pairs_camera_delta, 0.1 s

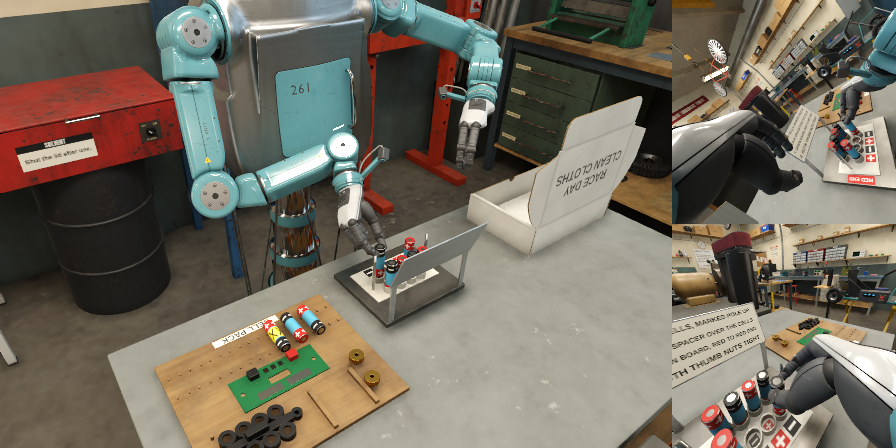R 84 49 1007, 58 80 12, -51 47 -72, 7, tips 16 32 124, 15 62 125, 7 45 63. L 267 -127 1044, -10 97 20, 23 -17 96, 30, tips 15 -24 124, 24 -69 125, 6 -69 125. Base. Camera 1557, 0 -83 -55

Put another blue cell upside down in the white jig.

R: position x=+0 y=+8 z=+5 grip=-7 thumb thumb_x=+2 thumb_y=+17 thumb_z=-6 index index_x=+3 index_y=-18 index_z=-7 | L: grip=-1 thumb thumb_x=+0 thumb_y=+0 thumb_z=-1 index index_x=+0 index_y=+0 index_z=+0 middle middle_x=+0 middle_y=+0 middle_z=+0 | base forward=+0 left=+0 turn_left=+0.0
